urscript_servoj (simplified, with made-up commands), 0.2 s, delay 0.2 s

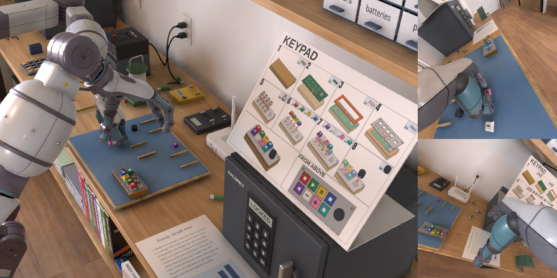R joints 12 78 68 122 88 -98 21, 498 -546 340, 0 0 -100, 100 0 0, 119, tips 21 -14 152, 30 130 154, 6 130 155. L joints 122 30 -96 127 63 -53 33, 527 -137 27, -1 0 -100, -33 94 0, 11, tips 24 -36 133, 26 -80 136, 8 -54 93. Torso joints 277. Camera 243 -1536 1018, 34 75 -57, 92 -40 1
right: servoj([0.2076, 1.3600, 1.1929, 2.1220, 1.5436, -1.7180, 0.3580])
right: rq_move(0)
right: set_thumb([0.021, -0.014, 0.152])
right: set_index([0.030, 0.130, 0.154])
right: set_middle([0.006, 0.130, 0.155])
left: servoj([2.1236, 0.5250, -1.6717, 2.2115, 1.0964, -0.9321, 0.5836])
left: rq_move(232)
left: set_thumb([0.024, -0.036, 0.133])
left: set_index([0.026, -0.080, 0.136])
left: set_middle([0.008, -0.054, 0.093])
set_torso([0.277])

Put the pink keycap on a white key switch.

left: servoj([2.1192, 0.5248, -1.6738, 2.2102, 1.0904, -0.9308, 0.5838])
left: rq_move(238)
left: set_thumb([0.024, -0.039, 0.133])
left: set_index([0.026, -0.077, 0.136])
left: set_middle([0.008, -0.054, 0.092])
